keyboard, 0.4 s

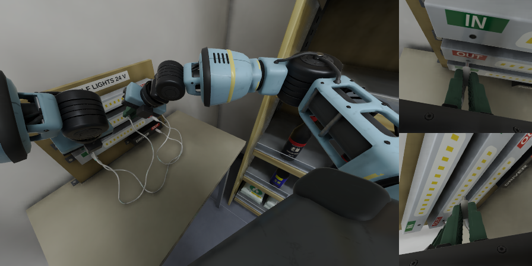R -227 274 383, -76 61 20, 64 67 37, 10. L -334 311 286, -58 74 34, 60 11 79, 10. Base. Camera 500, 0 68 73, 100 0 0

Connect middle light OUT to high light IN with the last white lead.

R> x10 L> a13 w10 x10
